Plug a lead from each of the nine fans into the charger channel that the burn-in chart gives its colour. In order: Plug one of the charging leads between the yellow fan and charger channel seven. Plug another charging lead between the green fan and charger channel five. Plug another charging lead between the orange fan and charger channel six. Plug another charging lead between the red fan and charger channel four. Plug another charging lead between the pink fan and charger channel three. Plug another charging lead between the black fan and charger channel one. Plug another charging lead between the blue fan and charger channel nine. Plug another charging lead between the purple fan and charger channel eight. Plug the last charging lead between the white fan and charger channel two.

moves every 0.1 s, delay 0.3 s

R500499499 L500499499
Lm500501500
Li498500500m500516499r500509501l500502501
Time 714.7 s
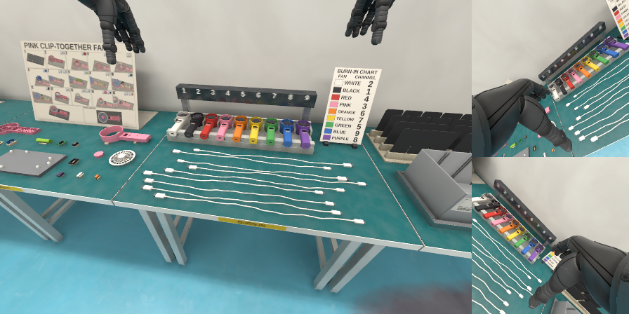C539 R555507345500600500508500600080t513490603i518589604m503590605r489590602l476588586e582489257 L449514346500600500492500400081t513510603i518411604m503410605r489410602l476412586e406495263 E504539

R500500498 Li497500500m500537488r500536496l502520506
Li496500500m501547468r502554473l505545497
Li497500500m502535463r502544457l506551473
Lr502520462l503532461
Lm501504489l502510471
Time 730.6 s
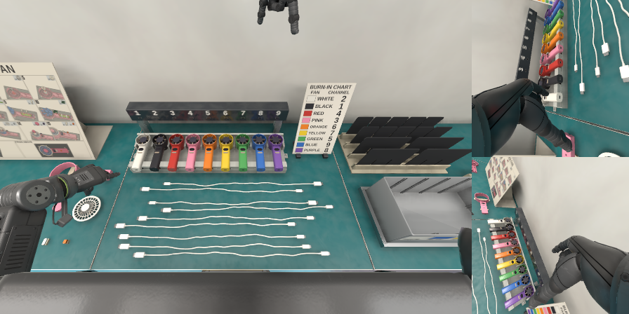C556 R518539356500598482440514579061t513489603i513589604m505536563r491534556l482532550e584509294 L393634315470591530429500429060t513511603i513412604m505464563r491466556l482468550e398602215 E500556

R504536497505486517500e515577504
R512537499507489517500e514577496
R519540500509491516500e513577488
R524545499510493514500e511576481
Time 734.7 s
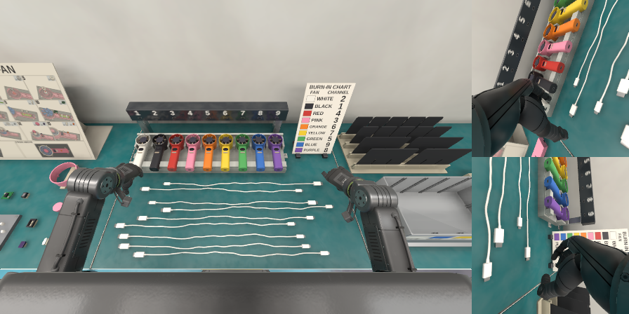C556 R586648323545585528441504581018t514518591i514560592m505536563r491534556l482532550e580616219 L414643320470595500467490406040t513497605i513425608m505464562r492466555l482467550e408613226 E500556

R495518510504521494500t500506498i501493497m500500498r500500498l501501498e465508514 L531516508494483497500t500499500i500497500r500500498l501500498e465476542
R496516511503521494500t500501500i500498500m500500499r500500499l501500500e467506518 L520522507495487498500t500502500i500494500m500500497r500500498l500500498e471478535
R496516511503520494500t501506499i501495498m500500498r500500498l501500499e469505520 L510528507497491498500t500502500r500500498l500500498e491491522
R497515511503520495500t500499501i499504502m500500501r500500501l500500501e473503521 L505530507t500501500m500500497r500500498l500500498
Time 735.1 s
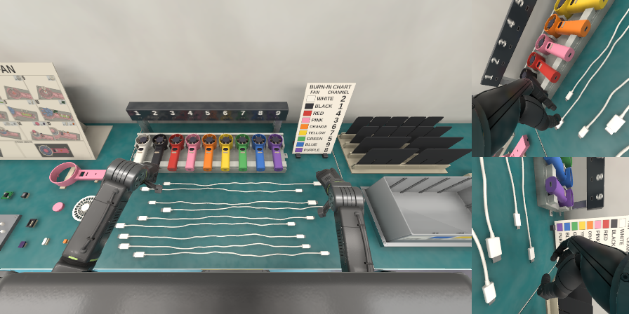C556 R584655325557580519464504593016t514518590i514558591m505536563r491534556l482532550e565621222 L427648323475596486490483402003t514473604i514451607m505463558r492466552l483467547e409613236 E500556

R498514510503518495500i499504501e477502521 L503528506r500500498
R498512507502515496500e485501518 L502524504m500500498r500499498l500499498
R498508505502510497500e491501513 L501520502m500499498
R499504503501506498500e497500508 L500514500
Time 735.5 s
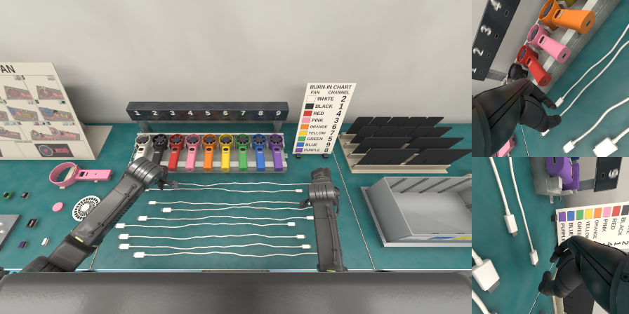C556 R583661329565576506488502599011t514522590i515556591m505536562r491534555l482533550e554623228 L432658325479595479500479402006t514475604i514449607m505463555r492467550l482467545e403609246 E500556

L500509496r499499499l500499499
L501504492
L501502489
L501500488r500499499
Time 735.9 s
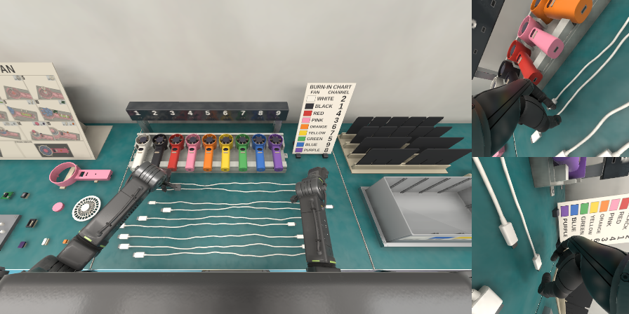C556 R583664331568573500500500600015t514520590i514559592m505536562r491534556l482533550e550623233 L432664326479596479500479402007t513475604i514449607m505463553r492466548l482466543e406610246 E500556

L500499488
L500499489
L500499492
L500500495
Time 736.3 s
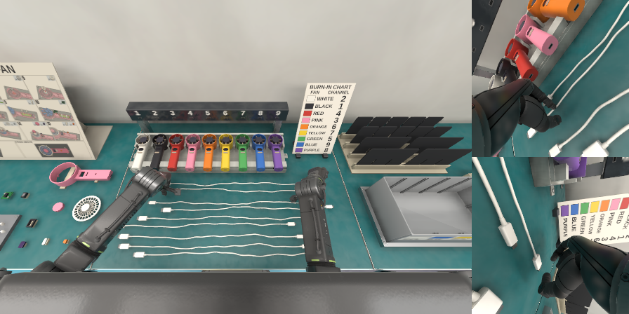C556 R583664331568573499500500600015t514520590i514559592m505536562r491534556l482533550e550623234 L432666324479596480499479402007t513475604i514449607m505462553r491465547l482465543e405610243 E500556

hold
hold
hold
hold
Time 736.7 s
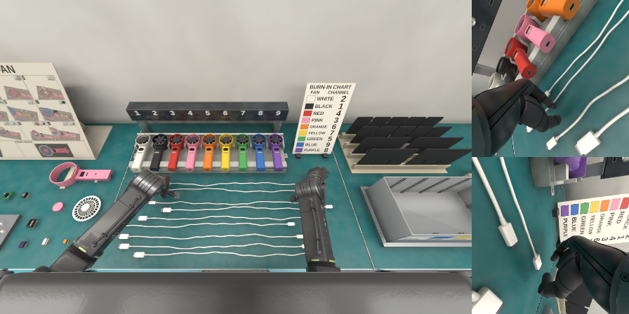C556 R583664331568573499500500600015t514520590i514559592m505536562r491534556l482533550e550623234 L432666321479596480500479402007t513475604i514448607m505462553r492464547l482465543e404610241 E500556

hold
R501499498 L501498499
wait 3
Lt499527500i498468498m500501510r500502509l500502507
L501498499t499524496i498473494
L501496499t500513489i499484488r500501507
L500495500t500498486i500494486
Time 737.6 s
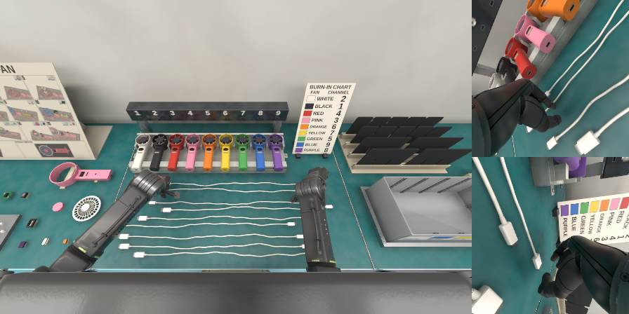C556 R583664331568573499500500600015t514520590i514559592m505536562r491534556l482533550e550623234 L432665321479596480500479402007t513475604i514448607m505462553r492464547l482465543e404610241 E500556

L499494501502499500500t500493489i500505488
L498495502505499500500t500491495i500509494
L497497504508500500500t501489498i501510497
L496500506511500500500t501490500i501510500
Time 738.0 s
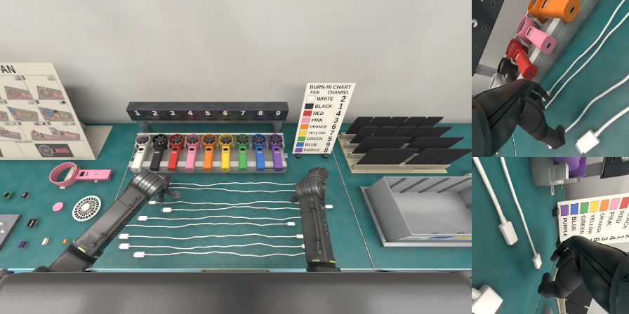C556 R583664331568573499500500600015t514520590i514559592m505536562r491534556l482533550e550623234 L432664321479596480499479402034t513492596i513428598m505464562r492466555l482467549e404610241 E500556

L495502507512500500500t500498500i500504499m500500499
L495503507511499500500t500492497i501509496m500500498r500500498l501500499
L496502506509500500500t500503500i500503500m500499500r500500499l501500501
L498502503506500500500t501500500m500500501r500500501
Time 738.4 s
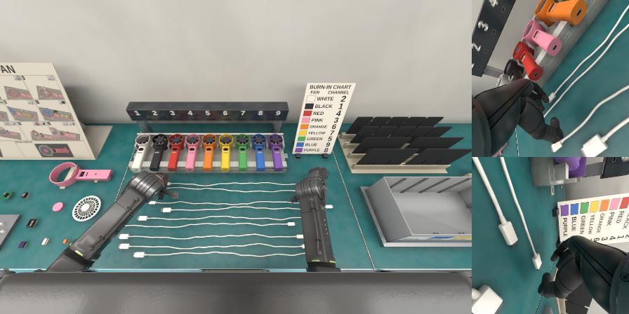C556 R583664331568573499500500600015t514520590i514559592m505536562r491534556l482533550e550623234 L431663322479597486500486401019t514482591i514438592m505463563r492466556l482467550e403610239 E500556

L499501501t500502501i500501501m500500501r500500501l500500501
L500500500t501490497i502510496m500500498r500500499l500500498
Lt500499500i500501500m500501500r500500499l500500499
Lt500500501i499497502m500500501r500500501l500500501
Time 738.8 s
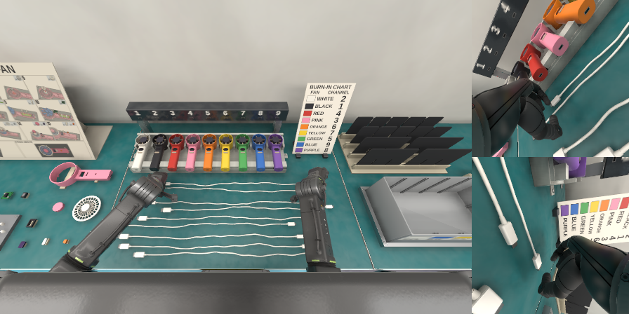C556 R583664331568573499500500600015t514520590i514559592m505536562r491534556l482533550e550623234 L429664325479598499500499400013t514479590i514444591m505463562r492466555l482467550e403610236 E500556

Li499494502r500500501l500500501
L501498499t500503501i499495501
L502492498498500500500t499508500i499492500
L503484497494500500500t498513501i498487500
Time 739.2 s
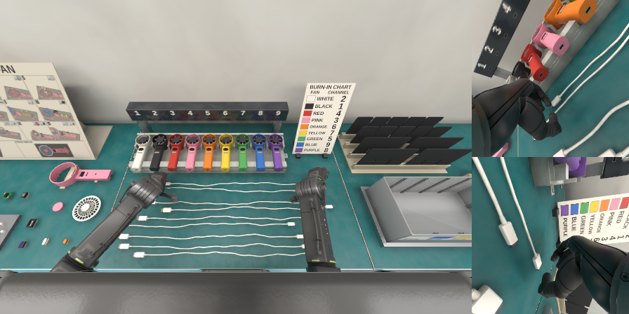C556 R583664331568573499500500600015t514520590i514559592m505536562r491534556l482533550e550623234 L429665326479598499501500400008t514476590i515447591m505464562r492466555l482467549e404610236 E500556

L505473497489500500500t499515505i499484505
L507467497485500500500t499515510i499483512
L507477499486501500500t500514512i500487512
L506493502489501500500t501509508
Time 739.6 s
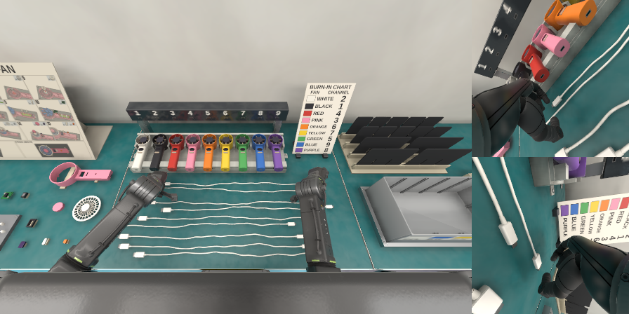C556 R583664331568573499500500600015t514520590i514559592m505536562r491534556l482533550e550623234 L430662325479598497501497400021t513484591i513437592m505463563r492466556l482467550e403610237 E500556

L504511504t500504503
L502521506t500501501
L501524505
L501522503
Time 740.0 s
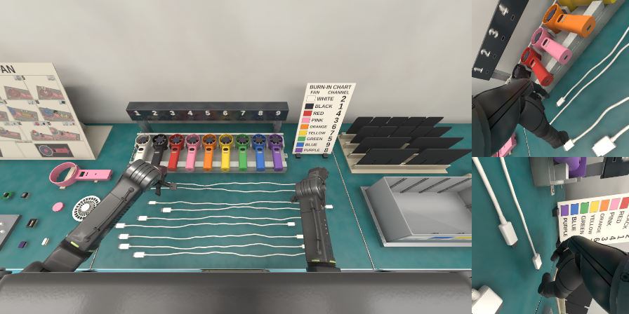C556 R583664331568573499500500600015t514520590i514559592m505536562r491534556l482533550e550623234 L432655324479596482500481402049t513502604i512418605m505463563r492466556l482467550e403609244 E500556

L500516500
L500510497
L501505493
L501502489
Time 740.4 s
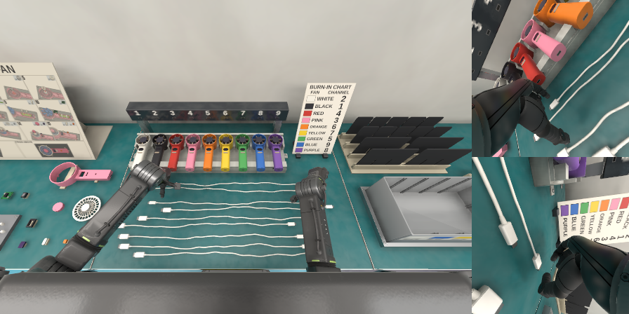C556 R583664331568573499500500600015t514520590i514559592m505536562r491534556l482533550e550623234 L432662326479596479500479402050t513503605i513418605m505463563r492466556l482467550e406610246 E500556

L500500487
L500500486
L500500489
L500500492
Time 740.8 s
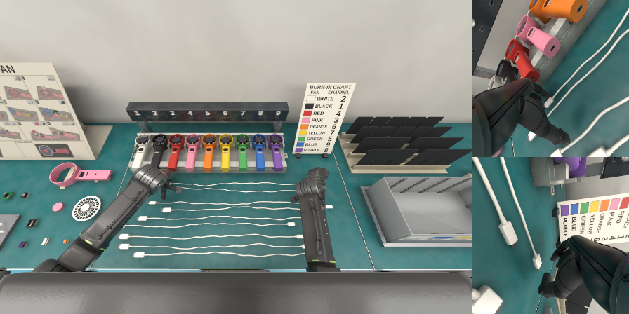C556 R583664331568573499500500600015t514520590i514559592m505536562r491534556l482533550e550623234 L432665325479596480500479402050t513503605i513418605m505463563r492466556l482467550e406611244 E500556

hold
hold
hold
L501499498t500499499i500504498
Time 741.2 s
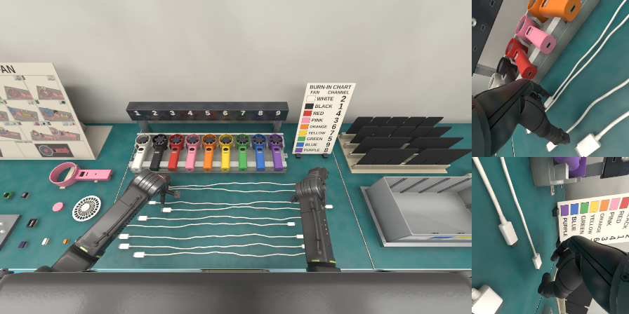C556 R583664331568573499500500600015t514520590i514559592m505536562r491534556l482533550e550623234 L432665321479596480500480402050t513503605i513418605m505463563r492466556l482467550e405610241 E500556

L500497498t500495495i500510490
L500495499t500490489i500512487
L500494500t500489487i501510489
L500494501502500500500t500490490i501510495
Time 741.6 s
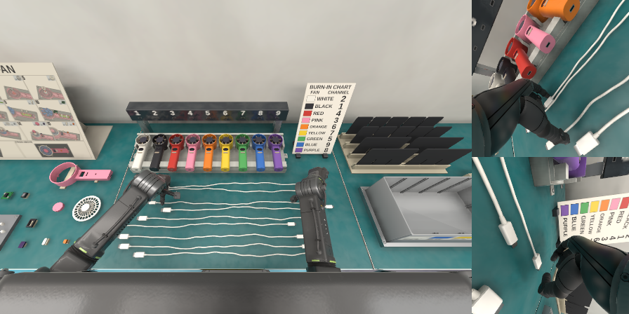C556 R583664331568573499500500600015t514520590i514559592m505536562r491534556l482533550e550623234 L432665320479596480500479402049t513503605i513419605m505463563r492466556l482467550e405610241 E500556

L499495503505500500500t500490495i501510499
L497498505508499500500t501490499
L496500506511499500500t501490500i500505500
L495502507512499501500t500498500i500502499
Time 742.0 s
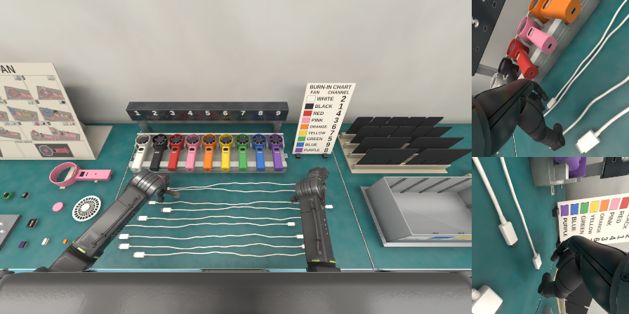C556 R583664331568573499500500600015t514520590i514559592m505536562r491534556l482533550e550623234 L432664321479596480500480402029t513490592i513434592m505463563r492466556l482467550e404610241 E500556

L495503507511499501500t500496498i501508497m500500498r500500498l500500498
L496503505509499500500t500503500i500502500m500500499r499500500l501500500
L498502503506500500500t501498500m500500501r500500501
Lt501495499i501505499m500501500r500499500l501500500
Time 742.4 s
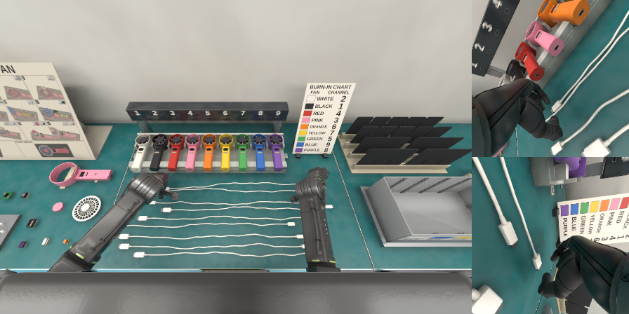C556 R583664331568573499500500600015t514520590i514559592m505536562r491534556l482533550e550623234 L430664323479597491501491400014t514479591i514442592m505463563r492466556l482467550e404610238 E500556

L500500500t500499500i500499500m500500501r501500500l500500501
Lt500499500
Lt500501501
hold
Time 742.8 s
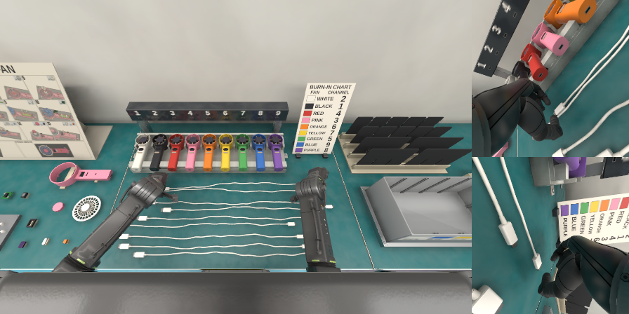C556 R583664331568573499500500600015t514520590i514559592m505536562r491534556l482533550e550623234 L429665325479598499501499400011t514478590i515445591m505464562r492466555l483467550e404611236 E500556

R500500499 L500499500t500498500i500502500r499500500
R498504501 L496501503501499500500t500495498i500504499m500500499l500500499
R496509503e505500504 L491503508t500498500i500501501m500500499
R496513504e511500505 L485505513500498500500t501496498i501504498
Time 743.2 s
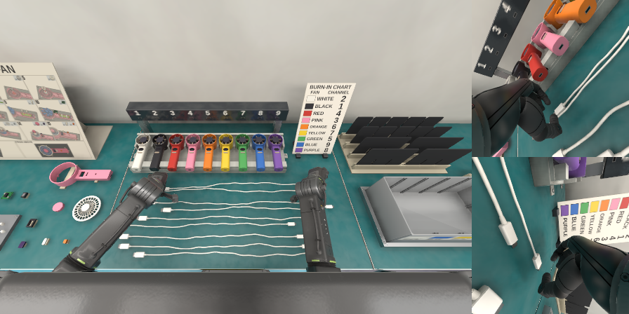C556 R583664331568573499500500600015t514520590i514559592m505536562r491534556l482533550e550623234 L429665325479598499501499400011t514477591i515444591m505463563r492466555l482467551e404611236 E500556

R497515503500499500500e516500504 L482507516500498500500t501491496i502509496m500500498r500500498l500500498
R499514501e515500503 L485509513t500501500i500502500m500500501r501500500l501500500
R500510499e513500502 L491511507i499497502r500500501l500500501
R500505499e508500501 L496510502t499506503l500500501
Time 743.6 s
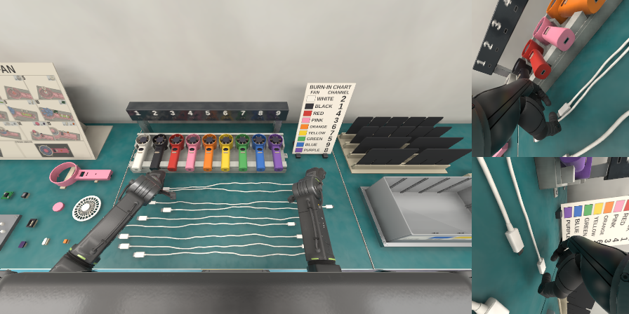C556 R582666332568573500500500600015t514520590i514559592m505536562r491534556l482533550e552623235 L427666328479598499502500400006t515474590i515446591m505463562r491466555l482467550e404610238 E500556

L499507500
L500504500
Li500499500
hold
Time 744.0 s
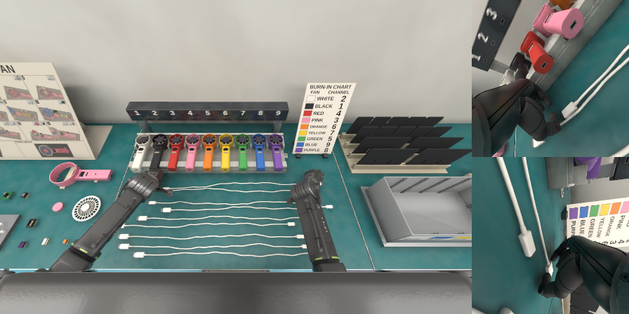C556 R581670332568573500500500600015t514520590i514559591m505536562r491534556l482533550e556623236 L422670332479598499504500400007t514474590i515447591m505463563r491466556l482467550e405610240 E500556

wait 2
Ri500499500 Lt500503500i499497501
Rt501500500 Li499496501
hold
Li499497501
hold
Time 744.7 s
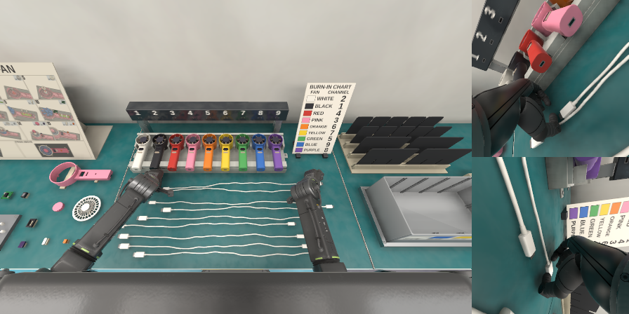C556 R581670332568573500500500600015t514520590i514559591m505536562r491534556l482533550e556623236 L422671332479598499504500400008t514476591i515446591m505463563r491466556l482467550e405611241 E500556

Rt501500501 L501500499
L501500498
L501500496
R501501499 L501500493
L501500490
L501500488e495497493
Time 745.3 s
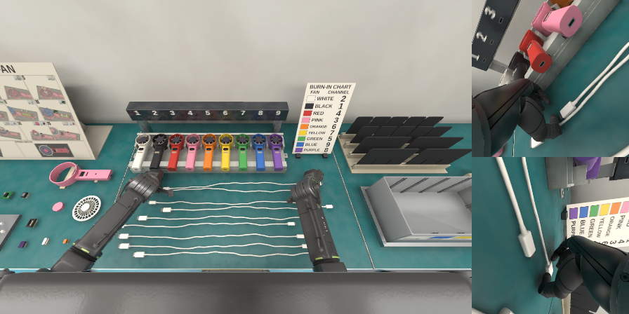C556 R581670332568573500500500600014t514520590i514558591m505536562r491534556l482533550e557623236 L422671332479598499504500400012t514478590i514443592m505463563r491466556l482467550e405611240 E500556

Rt502500500 L500500488
L501500489i500501500
L505500492
L510500496i500502500
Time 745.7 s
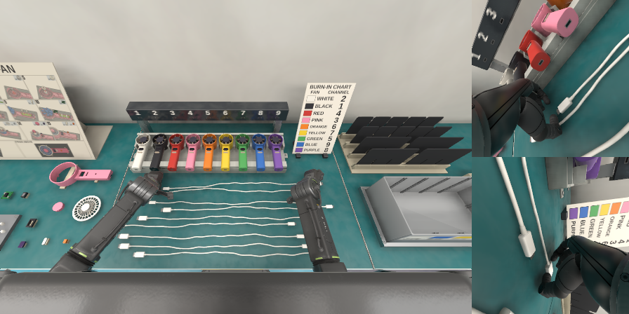C556 R581670332568573500500500600014t514520591i514558591m505536562r491534556l482533550e557623236 L423671329479598500504500400013t514478590i514442592m505463563r491466556l482467550e404610238 E500556

Rt502500501 L515500498
L518500500
Ri500500501 L518500500i500501500
L516501501
